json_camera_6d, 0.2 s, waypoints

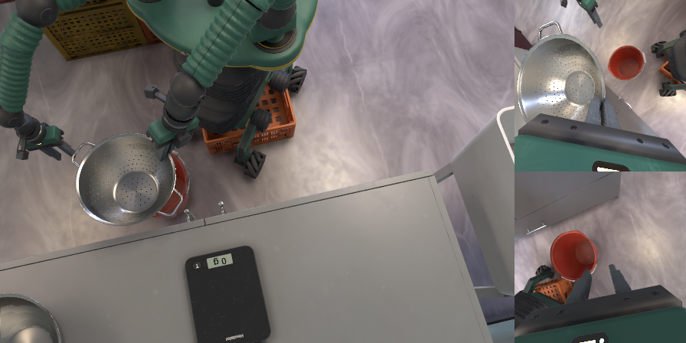R -627 -55 1388, 17 37 91, -98 17 11, 40. L -237 -45 1072, -37 47 80, 70 -43 57, 7. Camera 1857, -1 -28 -96
{"right": {"position": [-0.627, -0.055, 1.388], "rotation": [0.111, 0.912, -0.395, -0.980, 0.167, 0.111], "gripper": 0.040}, "left": {"position": [-0.237, -0.045, 1.072], "rotation": [-0.615, -0.771, 0.167, 0.696, -0.431, 0.573], "gripper": 0.007}}

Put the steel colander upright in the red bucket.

{"right": {"position": [-0.634, -0.058, 1.388], "rotation": [0.110, 0.912, -0.395, -0.980, 0.167, 0.112], "gripper": 0.040}, "left": {"position": [-0.251, -0.045, 1.128], "rotation": [-0.555, -0.814, 0.172, 0.738, -0.385, 0.554], "gripper": 0.000}}
